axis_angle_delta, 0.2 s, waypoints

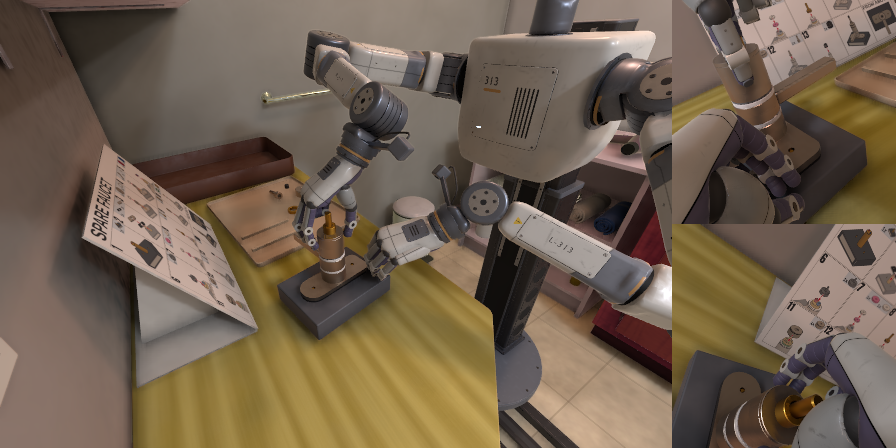R 575 1 1001, -1 1 -100, 99 -16 -1, 51, tips 15 14 124, 24 80 126, 6 79 126, -10 41 65, -22 40 58. L 479 21 912, 14 -44 -89, -95 21 -25, 5, tips 15 -37 124, 21 -57 125, 4 -57 126, -12 -58 121, -28 -59 109. Base. Camera 781 407 1314, -40 -74 -54, -86 51 -6

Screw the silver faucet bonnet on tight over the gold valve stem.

right position: 0.1 0.1 -0.1; rotation: 0.01 0.02 1.00 28.2; gripper: 5.0; thumb: 0.0 0.0 0.0; index: 0.0 0.0 0.0; middle: 0.0 0.0 0.0; ring: 0.0 0.0 0.1; little: 0.0 0.0 0.1
left position: 0.0 0.1 -1.0; rotation: -0.13 0.99 0.00 1.3; gripper: 0.5; thumb: 0.0 0.0 0.1; index: 0.0 0.0 0.0; middle: 0.0 0.0 0.0; ring: -0.1 -0.2 0.2; little: 0.0 0.0 0.0
